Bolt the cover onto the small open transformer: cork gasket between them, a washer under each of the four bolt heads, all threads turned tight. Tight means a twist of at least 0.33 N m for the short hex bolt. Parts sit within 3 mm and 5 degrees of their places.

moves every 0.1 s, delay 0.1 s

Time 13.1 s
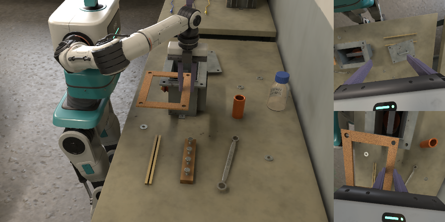C536 R518669522500600501599500488028e465607468 L524636631500600500510500599128e469584681

R517500550500500500500
R517500550
R517499550e526493543
R517499550499500499500
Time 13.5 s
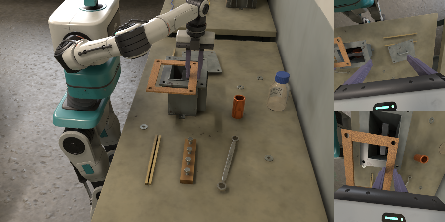C536 R526668547499600500599501488028e478604486 L524636631500600500510500599128e469584681

R516499546
R514500541
R511500530
R507499519
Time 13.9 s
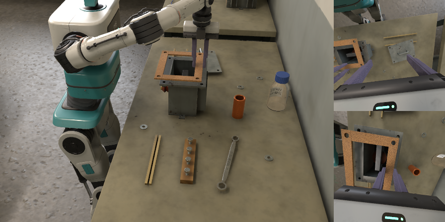C536 R532668563500600500599500488028e485604503 L524636632500600500510500599128e469584681

R503499509
hold
R500500500
hold
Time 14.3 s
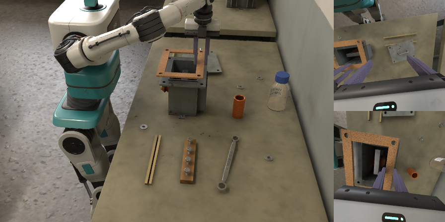C536 R532668565500600500599500488028e486604505 L524636631500600500510500599128e469584681

hold
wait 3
R503505502500500501500
R506510503
R507513503
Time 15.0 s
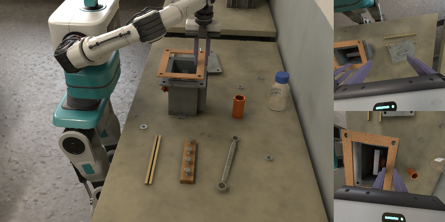C536 R533671565499600500599501488028e487605507 L524636631500600500510500599128e469584681

R506513502
R503512501
R501509501
R500506501
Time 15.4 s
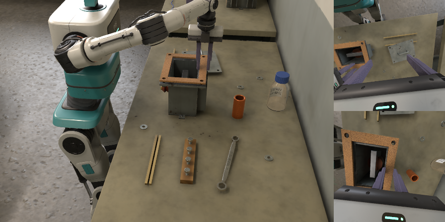C536 R535676566500600500599500488028e488608507 L524636631500600500510500599128e469584681

R500505500
hold
hold
R500501500500500500513
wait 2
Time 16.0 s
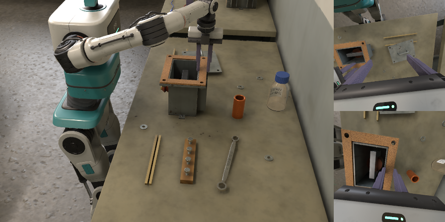C536 R535677566500600500599500488028e488609507 L524636631500600500510500599128e469584681

hold
hold
hold
R499488499 L504512506500490500460e505509507
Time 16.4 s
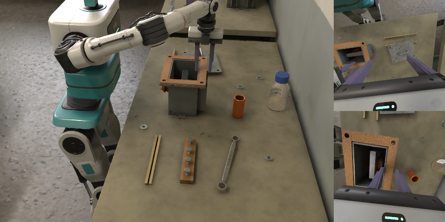C536 R535677566500600500599500488041e488609507 L524636631500600500510500599128e469584681

R499476496 L509525512500479500460e506515513
R499470485 L512536518500470500460e508520517
R497472470 L514542521500464500500e508522517
R496482458 L516546521500461500460e508526518
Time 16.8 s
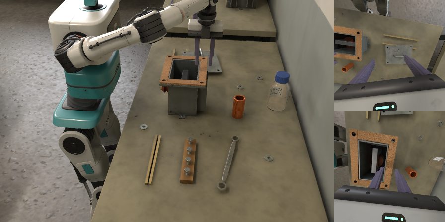C536 R534664557500600500599500488041e485604503 L529653640500600500461500592088e472592688

R496492453 L516546522500460500460e509530518
R496497451 L516546523500461500460e508530516
R495498451e482500466 L516546523500461499462e507528514
R495498450e481500468 L516545522500460499500e507528512
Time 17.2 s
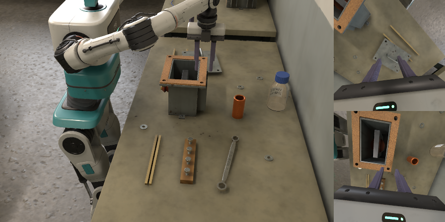C536 R533663538500600500599500488041e478604487 L536671649500600500420500560044e476605694

R495497451 L515545522500461500500e506525509
R495498451 L513544519500464500500e506524507
R495498451 L511540515500468499500e505522506
R496498455 L507530510500475499500
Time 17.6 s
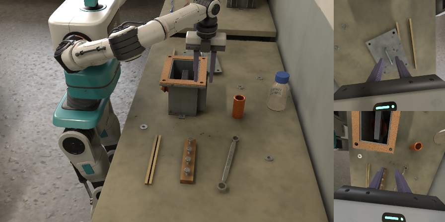C536 R531662516500600501599500488041e469605474 L541690657499600500401500510044e479615698

R496498460 L504519505500484499500
R497498470 L502509502500492500500
R498499480
R499500490
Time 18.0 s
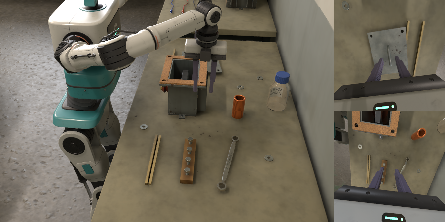C536 R529661503500600500599500488041e464608467 L542696658500600500400499494044e480617698

R500500497
hold
hold
hold
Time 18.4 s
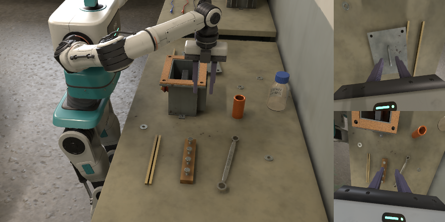C536 R529661502500600500599500488041e464608467 L542696658500600500400500495044e479617698

hold
L500513500
L499525500501501500500
L499528500501501501500
L500523500
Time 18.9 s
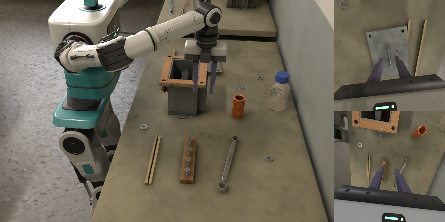C536 R529661502500600500599500488041e464608467 L542702658499600500400499496044e481620697

L500516500
L500510499
hold
L500501500
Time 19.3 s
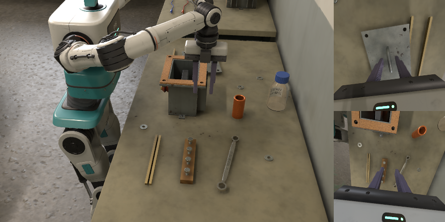C536 R529661502500600500599500488041e464608467 L542709658499600501400499496044e482622697

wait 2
L500500500500500500460
L500500500500500500460
L500500500500500500460
L500500500500500500460
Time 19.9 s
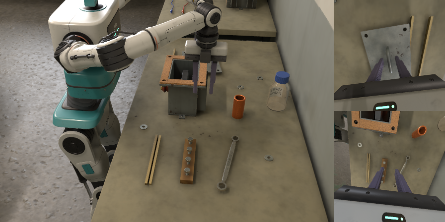C536 R529661502500600500599500488041e464608467 L542709658499600501400499496030e482622697

hold
hold
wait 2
L501486500
L501472498500500499500
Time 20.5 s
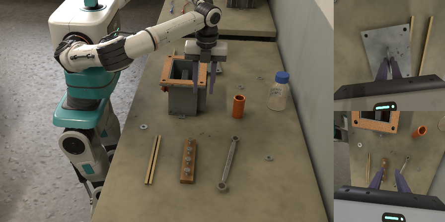C536 R530662502500600500599500488041e464608467 L542707658498600501400498495013e482622697

L501454491
L498441484e496478496
L498441478500501499500e499476491
L498447474500502499500e501477488
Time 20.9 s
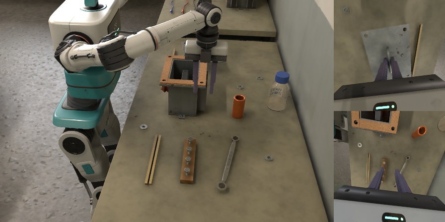C536 R529661502500600500599500488041e464608467 L542688653499600501400499496013e481614695

L496451472e503479486
L496450472499502499500e503478485
L495451471499502499500e504478482
L495454469500502499500e505479479
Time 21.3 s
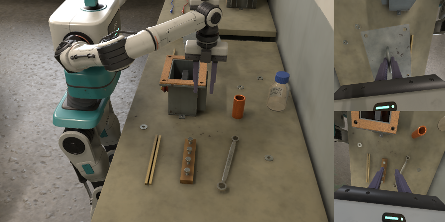C536 R529661502500600500599500488041e464608467 L540668641500600500400500499013e482605689

L495463462500503499500e507481476
L494473455500503499500e509483472
L492485451500503500500e511487470
L492492449500504500500e512490469
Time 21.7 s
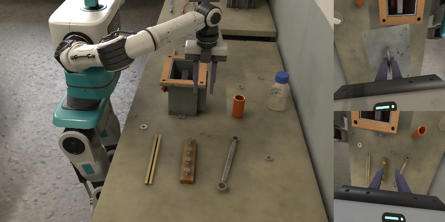C536 R529662502500600500599500488041e464608467 L537658622500600501400500502013e487598677

L492496448499504500500e512492467
L492496448499503500500e511493465
L492496449500503499500e510494462
L492495449500504499500e508495461
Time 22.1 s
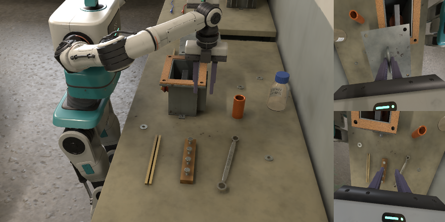C536 R529661502500600500599500488041e464608467 L534658599500600501400500508013e492595661

L493496452500504500500e506497462
L493497458499503500500e505499466
L495498469e502499475
L497498481e501499483
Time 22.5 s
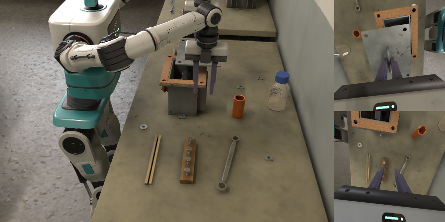C536 R529662502500600500599500488041e464608467 L531658581500600500401500512013e494595646

L498497491e500499492
Le500499498
hold
L500495501
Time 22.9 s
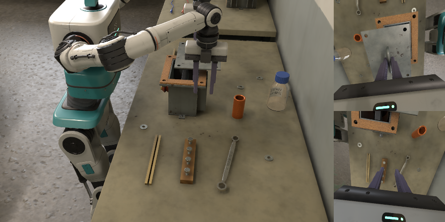C536 R529661502500600500599500488041e464607467 L531659579500600500401500512013e495595644

hold
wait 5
L498494501
hold
hold
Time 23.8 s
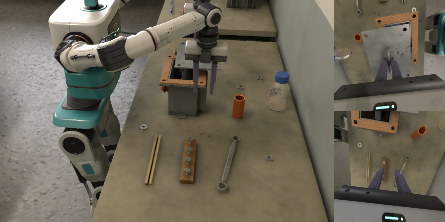C536 R529662502500600500599500488041e464608467 L531659579500600500401500512013e495595645

hold
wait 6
L487497490
L474499481
L467502476
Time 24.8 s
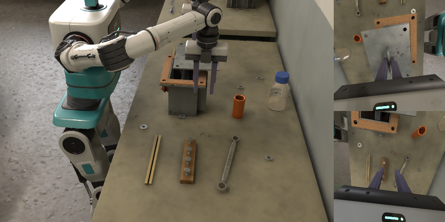C536 R530662502500600500599500488041e464608467 L526660575500600500401500512013e494594643

L470505479
L479508486500501501500e498498490
L489508493e500500494
L496507498e501502497
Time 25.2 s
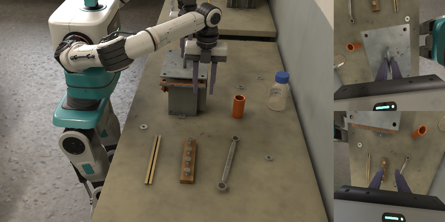C536 R529662502500600500599500488041e464608467 L517664568499600500401499513013e494594639

L499506500e502502499
L500504501e502502499
L500501500e501501499
L499498500e500500499
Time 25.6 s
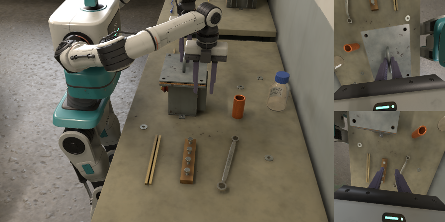C536 R529662502500600500599500488041e464608467 L517668568499600500401499513013e495595639

Le499499499
L499496500
hold
hold
hold
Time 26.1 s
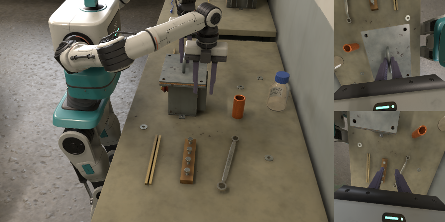C536 R529661502500600500599500488041e464608467 L517668568499600501401499513013e494595639

L499500500500500500518
hold
hold
hold
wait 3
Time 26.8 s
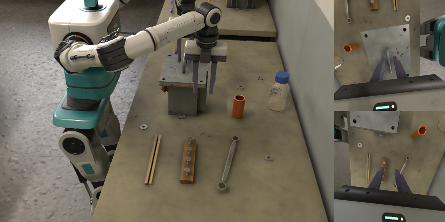C536 R529661502500600500599500488041e464608467 L516668568499600500401499513031e494595639

hold
hold
hold
L501501500
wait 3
R489507505500500500506 L500487501
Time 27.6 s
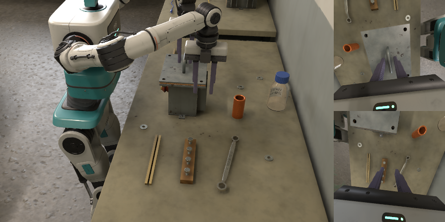C536 R529661502500600500599500488041e464608467 L517668568499600501401499513031e495595639

R478516511 L502474502500500499500
R468523515 L507466510
R462527518e483507484 L513467520e493489514
R459529520e483507486 L521478532e496494521
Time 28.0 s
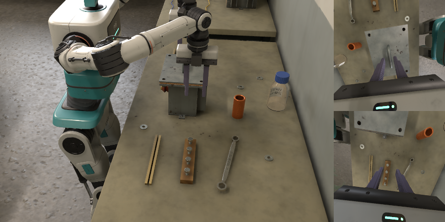C536 R519669507500600500599500488047e458611461 L519657571500600500401500513031e492591642

R459529520e486508488 L525492539
R460530520e489509490 L528501542
R460530520 L528504541500500500500
R459530520 L525508538
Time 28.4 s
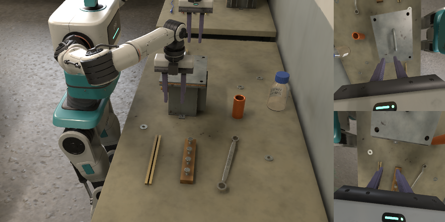C536 R501682516500600500599500488047e453614457 L530654588500600500401500512031e492594654

R459530519 L522510533
R459530519 L516510524
R462532518e506505501 L511507515
R470535514e510507503 L505503507
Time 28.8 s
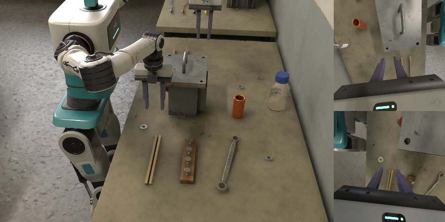C536 R483696524500600500599500488047e454618456 L538658600500600500401500513031e493597661

R480536510e512511503
R490530506e511512503
R496520502e506508501
R499510500 L500500500
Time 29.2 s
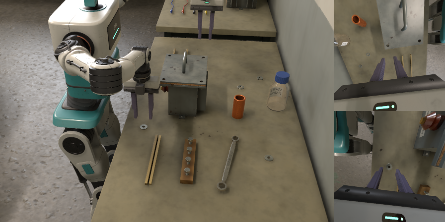C536 R475710528500600500599500488047e459622458 L539658602500600500401500513031e493597661

hold
hold
hold
hold
R500508500
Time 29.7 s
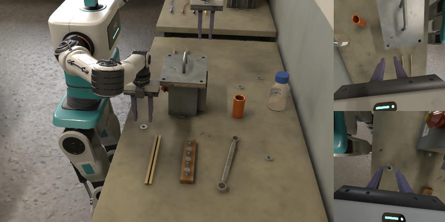C536 R475711528500600500599500488047e459622458 L539658602500600500401500513031e493597661

R500517500
R500518500
R500515500
R500511500
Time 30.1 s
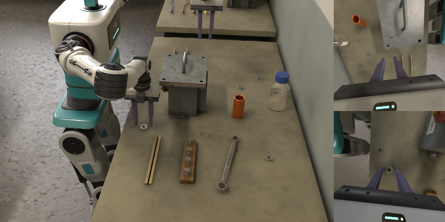C536 R475718528500600500599500488047e461626458 L539658602500600500401500513031e493597661

R500507500
hold
hold
hold
R500500500500499500460
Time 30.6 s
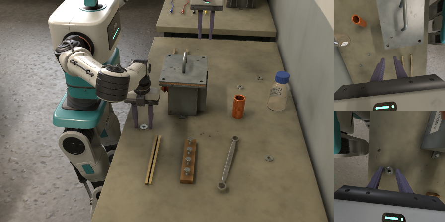C536 R475720528500600500599500488047e462627459 L539658602500600500401500513031e493597661

R500500500500499500460
R500500500500500500460
hold
R500500500500500500464
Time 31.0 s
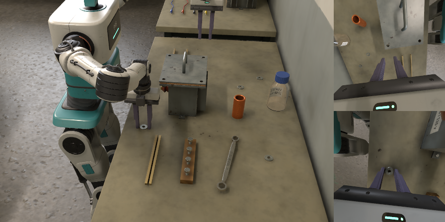C536 R475720528500600500599500489030e462627459 L539658602500600500401500513031e493597661

hold
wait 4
R500485500
R500470500
R501457500e487478496
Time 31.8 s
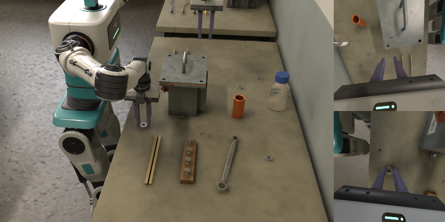C536 R476714528500600500599500489030e460624458 L539658602500600500401500513031e493597661

R501449501e487474499
R503446504500500500500e489474502
R506446505e492475505
R507445506
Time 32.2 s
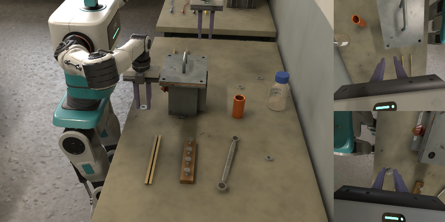C536 R477691529501600500599499488030e454613458 L539658602500600500401500513031e493597661

R510447509
R517454516
R526464523
R532480528e526481530
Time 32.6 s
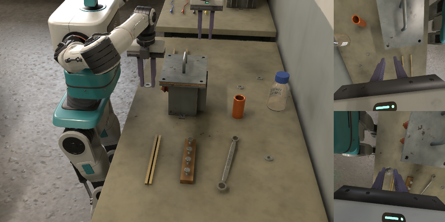C536 R484670536500600500599500488030e458604465 L539658601500600500401500513031e493597661

R532495528e527488530
R526504522e521495523
R517506514
R508504506
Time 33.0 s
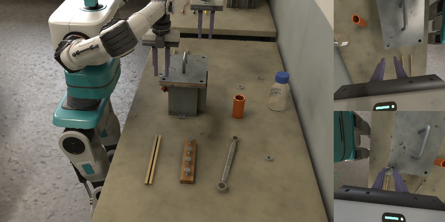C536 R495670545500600500599500489030e467600475 L539659602500600500401500513031e493597661

R502502502
hold
hold
hold
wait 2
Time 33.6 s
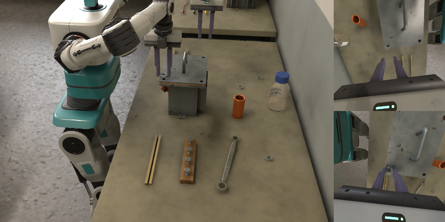C536 R496671546500600500599500489030e468600476 L539658602500600500401500513031e493597661

R501506499
R501511499
R500510500
R500506500
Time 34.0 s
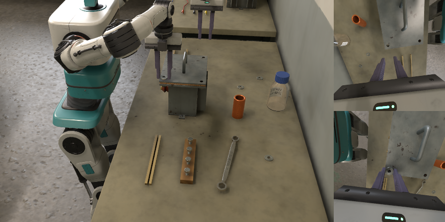C536 R496674546500600500599500489030e469602475 L539658602500600500401500513031e493597661

hold
R500501500
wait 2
R500500500500500500517
hold
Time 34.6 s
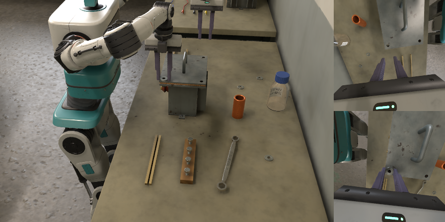C536 R496675546500600500599500488030e469602475 L539658602500600500401500513031e493597661

hold
hold
hold
hold
R500479500
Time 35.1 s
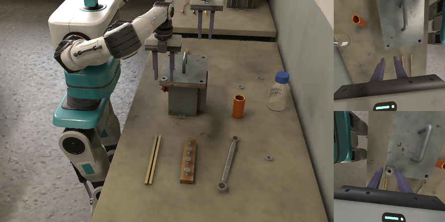C536 R496675546500600500599500489047e469602475 L539658602500600500401500513031e493597661

R500458500
R500451501
R499455500e492482508
R500472500
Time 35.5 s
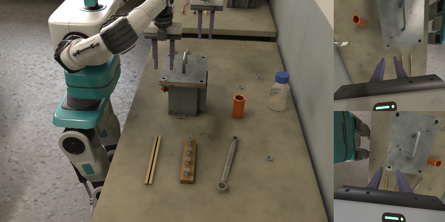C536 R496658546500600500599500488047e465596477 L539658602500600500401500513031e493597661

R500491500
hold
hold
hold
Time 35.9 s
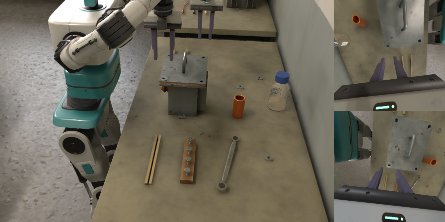C536 R496653546500600500599500489047e465595477 L539658602500600500401500513031e493597661

B501500500
B510500497
B523500491
B533500487
B532500488
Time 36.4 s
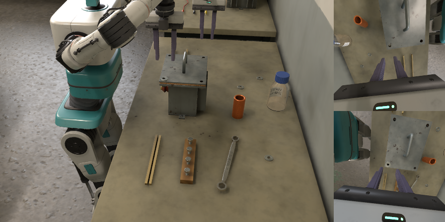C536 R501653544501600500599499487047e471595475 L545658599501600500401501514031e503597658

B520500493
hold
hold
hold
